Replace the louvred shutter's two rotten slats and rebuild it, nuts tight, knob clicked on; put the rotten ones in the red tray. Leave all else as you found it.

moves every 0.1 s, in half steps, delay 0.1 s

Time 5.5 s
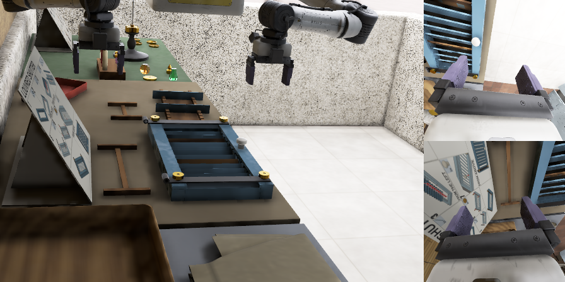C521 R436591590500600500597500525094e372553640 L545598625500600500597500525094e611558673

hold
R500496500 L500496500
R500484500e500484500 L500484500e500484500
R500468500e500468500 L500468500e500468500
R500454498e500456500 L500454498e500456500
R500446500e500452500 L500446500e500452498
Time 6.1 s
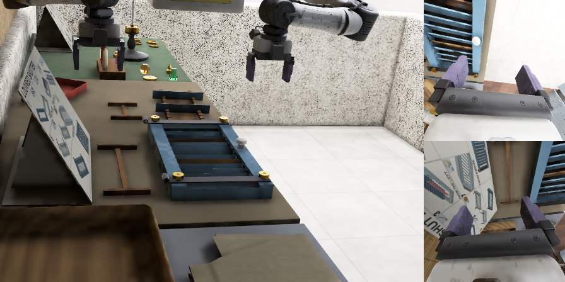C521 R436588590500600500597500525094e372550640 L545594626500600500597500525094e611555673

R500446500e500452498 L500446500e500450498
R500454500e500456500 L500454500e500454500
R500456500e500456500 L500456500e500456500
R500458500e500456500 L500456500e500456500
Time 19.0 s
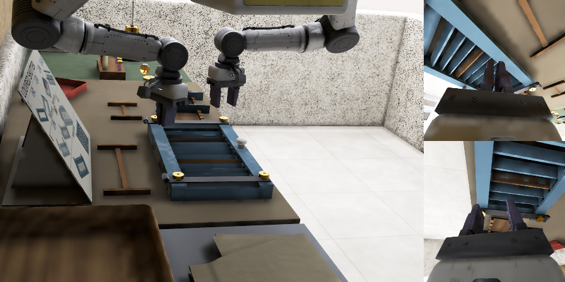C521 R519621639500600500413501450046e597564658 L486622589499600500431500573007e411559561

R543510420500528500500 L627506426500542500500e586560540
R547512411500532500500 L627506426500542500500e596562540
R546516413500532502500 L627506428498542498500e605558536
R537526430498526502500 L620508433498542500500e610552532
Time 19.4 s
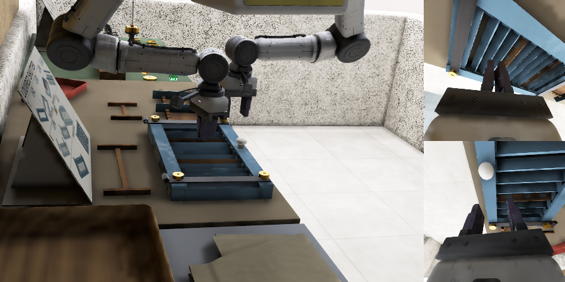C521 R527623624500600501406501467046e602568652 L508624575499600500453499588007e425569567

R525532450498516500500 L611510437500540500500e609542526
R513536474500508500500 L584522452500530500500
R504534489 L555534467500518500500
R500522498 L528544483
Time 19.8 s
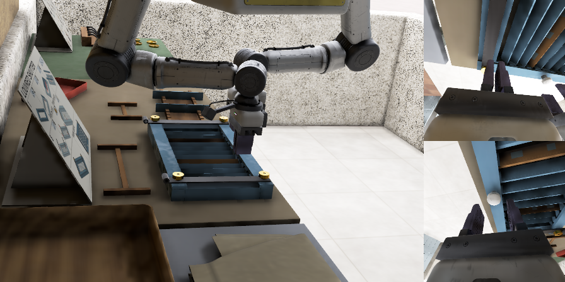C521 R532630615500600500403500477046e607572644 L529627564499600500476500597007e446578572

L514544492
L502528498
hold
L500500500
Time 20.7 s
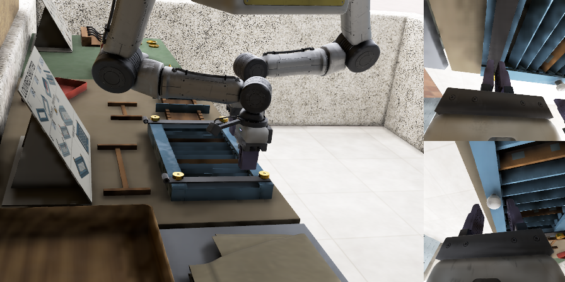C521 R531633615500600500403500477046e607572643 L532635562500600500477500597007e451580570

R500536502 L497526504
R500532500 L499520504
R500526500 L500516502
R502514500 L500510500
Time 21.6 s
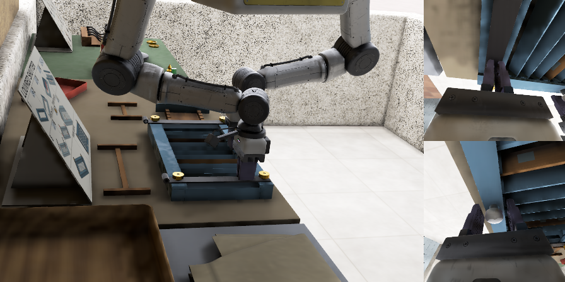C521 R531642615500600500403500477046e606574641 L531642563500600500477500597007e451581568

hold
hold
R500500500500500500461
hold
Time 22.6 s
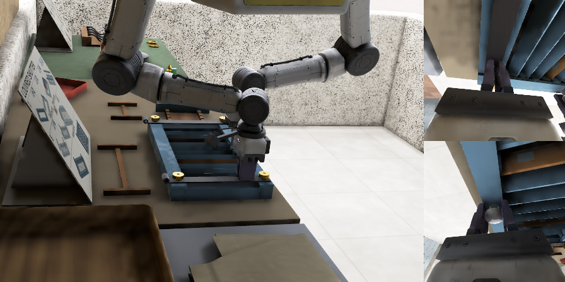C521 R531641615500600500403500477028e606574641 L531642563500600500477500597007e451581568

R500476500e500494512
R500486500
hold
hold
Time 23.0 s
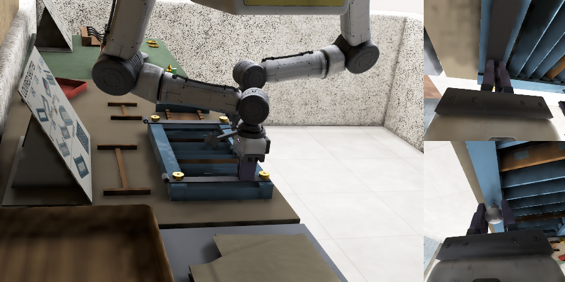C521 R531637615500600500403500477028e606573643 L531642563500600500477500597007e451581568

hold
R496480509 L500480500
R491464525 L496454499500504500500e493488517
R480466563500496500500 L484434497500520500500e482476533
R470484598500492500500 L467436494500540500533e469466545
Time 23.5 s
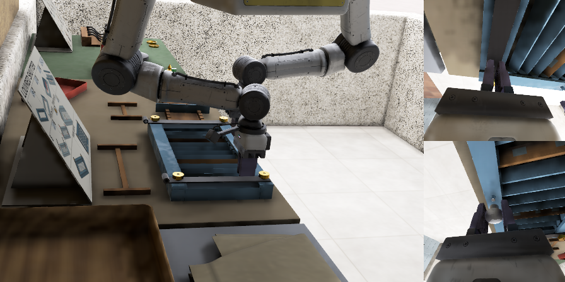C521 R531633617500600500403500477028e606572644 L531638563500600500478500598007e450581570

R460494621500490500500 L449458491500568500500e460458550
R458498627500490500500 L435482486500590500500e446466519
R458498627500490500500 L428496483500602502500e431480475
R459500625500492500500 L426500480500604502500e422488447
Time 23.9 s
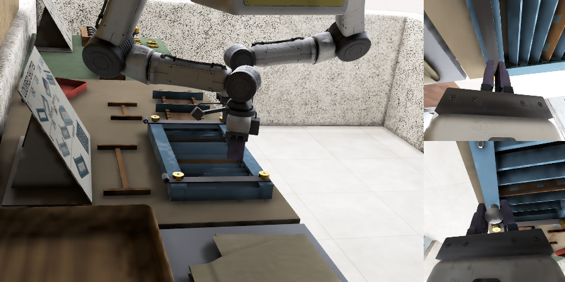C521 R524631640500600500404500471028e602566654 L522628561500600500521500598007e442573577

R459500625502492500500 L426500482500604500500e422486439
R459502625502490500500 L426500482500604500500e422482437
R466516608500492500500 L424500482500606500500e423478433
R473536582500494500500 L428500483500604500500e427476430
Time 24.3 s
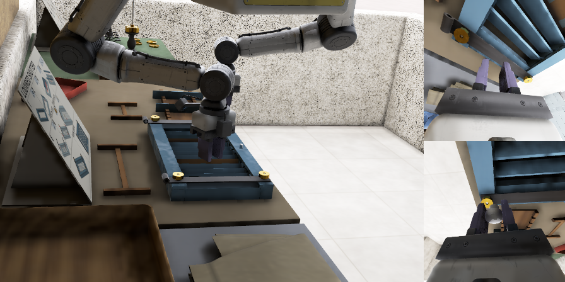C521 R514632669500600500407500464028e591561663 L505628557500600500587500550033e422569562

R485562546 L438500485500598500500e441476434
R494576519502498500500 L452502487500586500500e456480441
R502572502 L467512492500554500500e472492444
R503558496 L479520494e485502448
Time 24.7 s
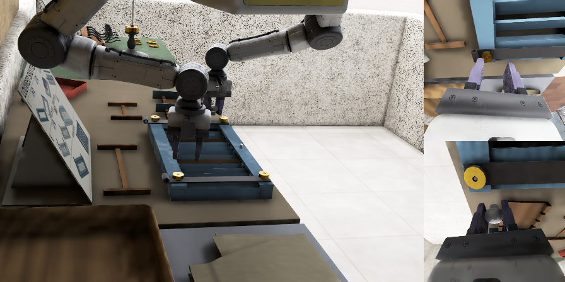C521 R511644678500600500407500462028e583564661 L493628554500600500599500487040e412565550

R501540496 L488516498e494504466
R502532498500500500518 L496506499502500500500
R507534493
hold
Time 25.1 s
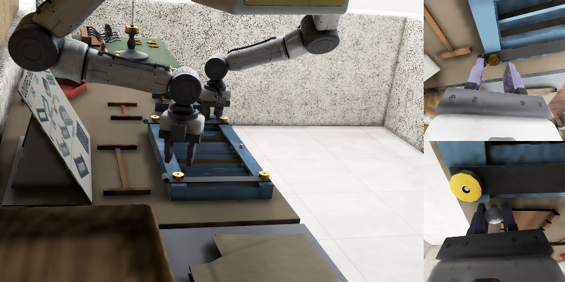C521 R511648678498600501408498462028e582565660 L491631554500600500599500484040e412565546

hold
hold
hold
hold
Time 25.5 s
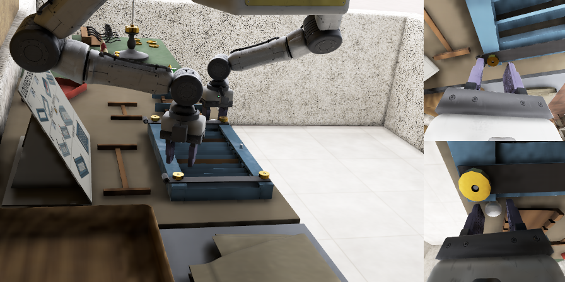C521 R513648679497600501408498462044e584565660 L491631554500600500599500484040e412566546

hold
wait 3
L489498494
L487496494
hold
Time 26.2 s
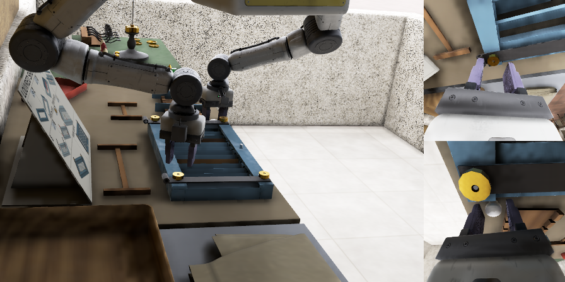C521 R513648679497600501408498462044e584565660 L491631554500600500599500484040e411566545

hold
hold
R492510486
R492484486
R497442485
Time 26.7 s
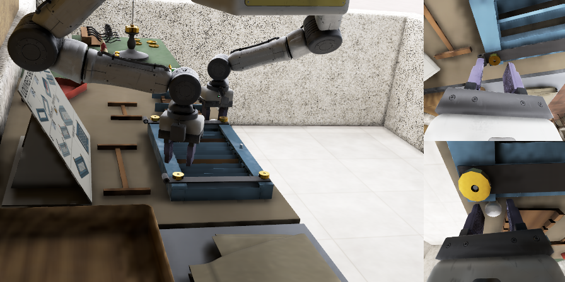C521 R512648679497600501408498462046e584565660 L490631554500600500599500484040e411565545

R508410491499508496494
R513424486501542496500
R513458476501580496500e524502490
R514486466501600496500e520518477 L499502496
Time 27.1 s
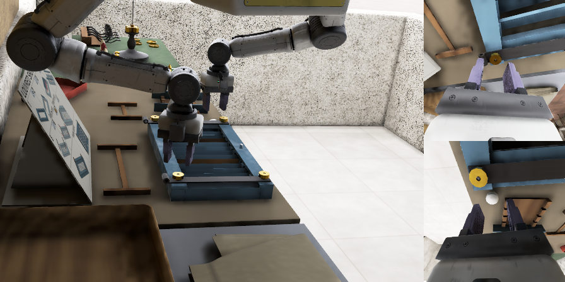C521 R513634676500600501404500472046e589562662 L490631554500600500599500484040e411565545

R516494466500600498500e520524471
R518500469500598498500
R516500468500596498500
R511502474500588498500
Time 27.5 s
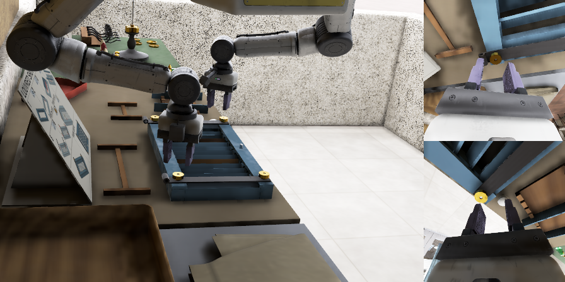C521 R516632670502600500409502541040e593567657 L490631553500600500599500484040e411565545

R508506481500574498500
R506516487500546500500
R506524489
R505520493
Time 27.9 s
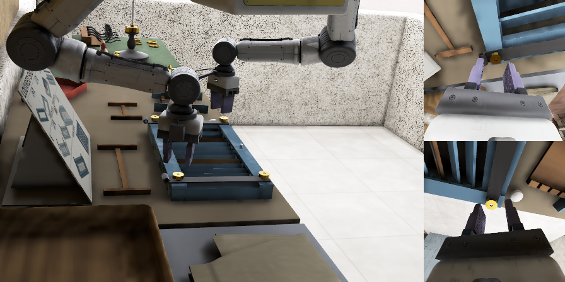C521 R518634665503600499441503581040e595572650 L490631553500600500599500484040e411565545

hold
hold
hold
R504488501e509492508
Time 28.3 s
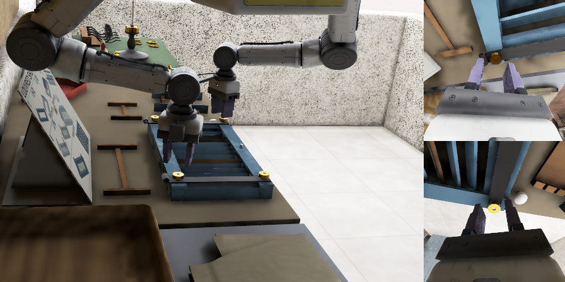C521 R518636664503600499442502581040e595573649 L490631553500600500599500484040e411565545

R508478501502500502500e516488511
R509474504
R508478503501500504500
hold
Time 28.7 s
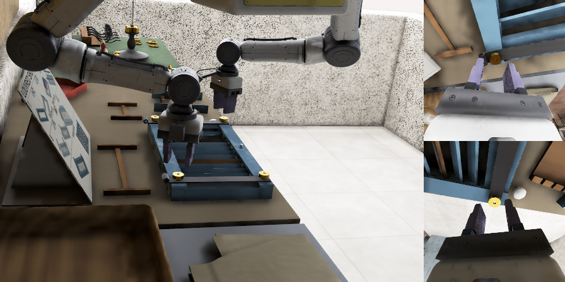C521 R520632665501600500442501581040e598571650 L490631553500600500599500484040e411565545

R500496500
hold
hold
R502514500 L501518496
R502528500 L501534492
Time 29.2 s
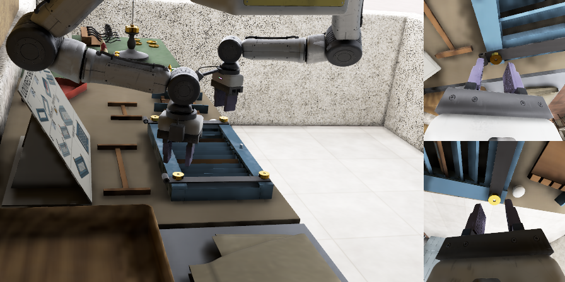C521 R520631665500600500442500581040e599570650 L490631553500600500599500484040e411565545

R500536498 L501540492
R498532500 L500534498
R500528502 L500522502
R502524502
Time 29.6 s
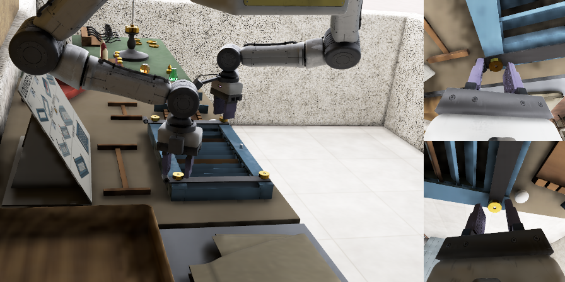C521 R520638665500600500442500581040e597572648 L490639552500600500599500484040e413567544

R500516498
hold
hold
R500500500500500500460 L500500500500500500460
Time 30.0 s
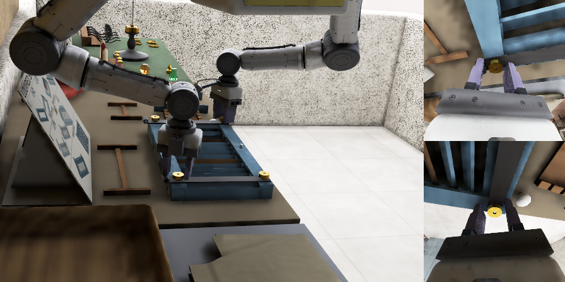C521 R520640665500600500442500581040e597573648 L490639552500600500599500484040e413567544

hold
R500500500
hold
hold
hold
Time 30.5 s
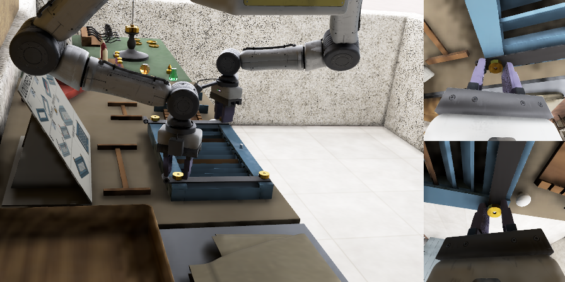C521 R520640665500600500442500581024e597573648 L490639552500600500599500484026e413567544

hold
hold
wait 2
R500500500500454500500 L498500502500454500500
R500500500500406500500e497470536 L498500502500406500500
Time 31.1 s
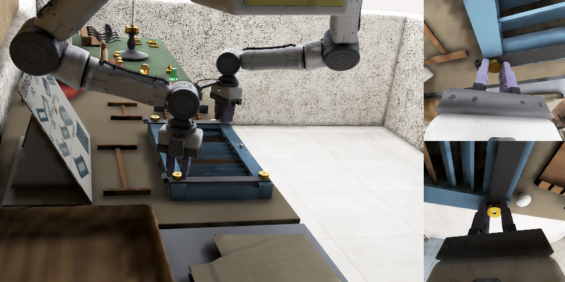C521 R520640665500600500442500581024e597573648 L490639552500600500599500484024e413567544

R500500500500382500500 L498500502500380500500
R500500502500382500500 L496500501500380500500
R500500502500380500500 L496500501500380500500
R500500502500382500500e493468537 L496500499500380500500
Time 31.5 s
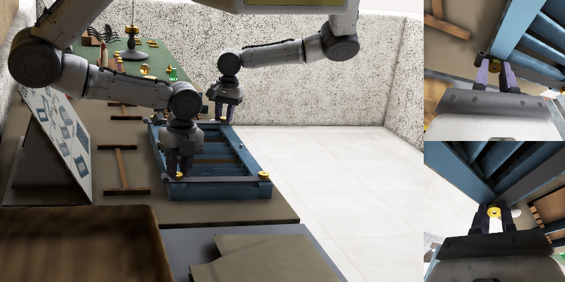C521 R520640665500600500402500521024e596567655 L491639552500600500584500554024e416570528

R498500502500382500500 L496500499500380500500
R498500502500382500500 L496500497500380500500
R498500502500380500500 L494500497500380500500
R498500502500380500500e486468530 L494500497500380500500e531506441
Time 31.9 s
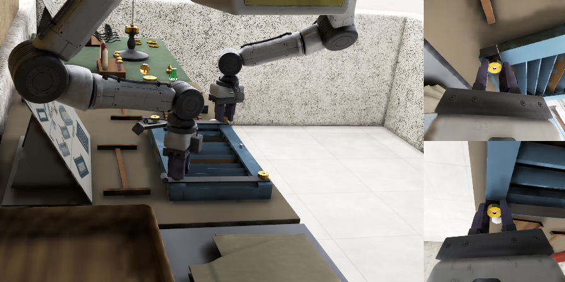C521 R520640665500600500419500441024e594561662 L491639553500600500516500599024e421573514

R498500502500380500500 L495500495500380500500
R498500502500382500500 L495500495500380500500
R498500500500382500500 L495500493498380500500
R498500500500382500500e481468525 L497500493498380500500
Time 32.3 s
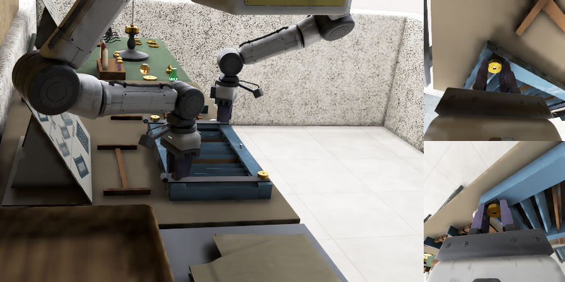C521 R520640665500600500491500400024e592555667 L491639553500600501436500577024e429575502

R496500499500382500500 L498500491498380500500
R496500499500382500500 L498500491498382500500
R498500500500380500500 L499500492498382500500
R498500500500380500500 L500500490498380498500e568502449
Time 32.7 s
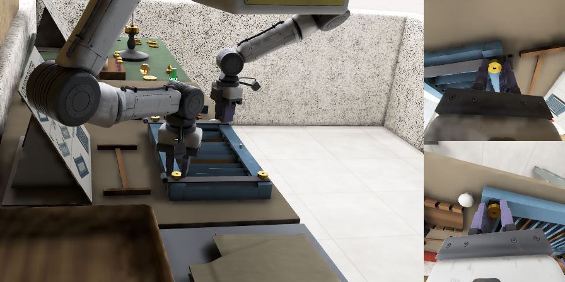C521 R520640665500600500568500427024e588549672 L490639553500600501400500504024e440576490

R498500500500380500500e473468524 L502500490498380498500e574500451
R498500498500382500500 L502500490498380498500e584496452
R498500498500382500500 L504500491498380498500e596492455
R498500498500380500500 L503500492498380498500e605490460
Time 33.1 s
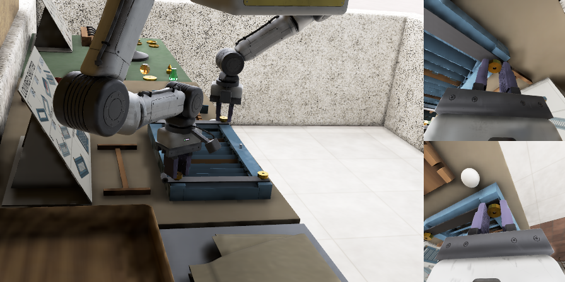C521 R520640665500600500600500502024e583543676 L490639553499600501431500428024e456576480

R498500498500380500500 L503500492500380498500e614490468
R500500498500380500500 L505500495500380498500e620486475
R500500498500382500500 L505500495500380498500
R500500498500388500510 L505500495500388498510
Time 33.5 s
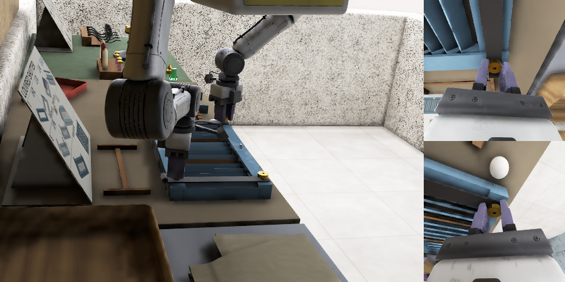C521 R520640665500600500556500583024e575535680 L490639553500600500519500402024e485573473

R500500500500428500509 L505500495500428500509e581486501
L503500496500470500500
R500500500500496500500
hold
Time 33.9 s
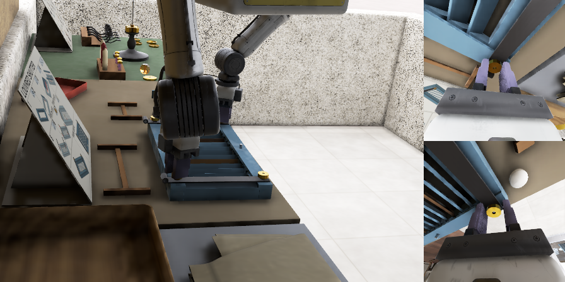C521 R520640665500600500517500599034e572533681 L490639552499600500558500419024e495571474

R500500498
R500500498500508500500 L502500500500508500500
R500500500500548500500e528524491 L502500502500548500500
R500500500500590500500e546540484 L502500502500590500500
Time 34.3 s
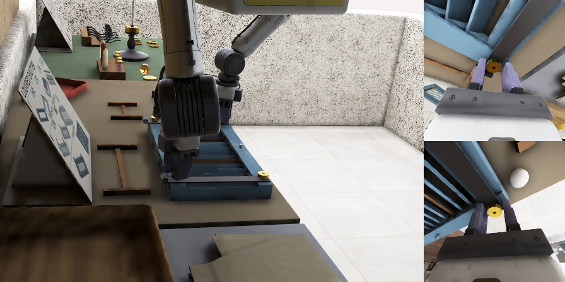C521 R520640665500600500518500598033e572533681 L490639552500600500557500418033e495571473

R500500500500614500500 L498500500500614500500
R498500500500618500500 L500500500500618498500
R500500502500620500500 L500500502500620498500e377512526
R500500500500618500500 L500500500500620500500
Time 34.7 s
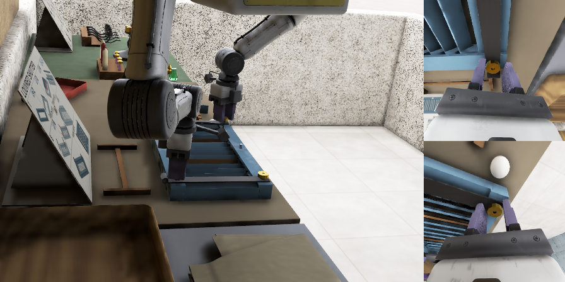C521 R520640665500600500578500562033e580540678 L490639552500600500489500401033e473574474

R500500500500618500500 L498500500500618500500
R500500500500620500500 L500500500498618500500
R500502500500620500500 L500500500498618500500e411502553
R500500500500618500500 L500500500500618500500
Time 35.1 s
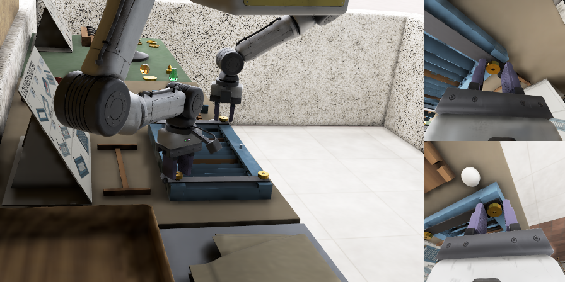C521 R520640665500600500598500482033e586547674 L490639552500600500418500443033e452576482

R500500500500618500500 L500500502500618500500
R500500500500620500500e516524481 L502500500498620500500
R502502500500620500500 L500500502498620500500
R500500502500620500500 L498500502500618500500
